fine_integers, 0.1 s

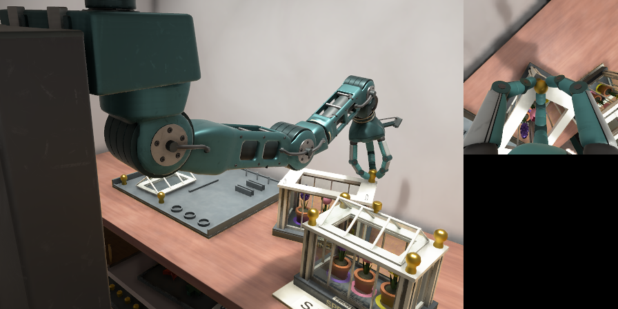R 723 -141 184, 1 -28 -96, -96 -28 7, 19, tips 0 -18 152, 16 9 152, -15 9 152. Base. Camera -274 -434 573, 74 58 -34, 62 -78 2
72259,-14122,18394,23359,-17258,2644,1894,0,-1753,15205,1587,916,15246,-1511,872,15231,0,0,0

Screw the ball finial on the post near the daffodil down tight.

72362,-14085,18382,20249,-20600,2173,414,0,-1049,14913,387,216,14645,-419,277,14638,4,0,-1
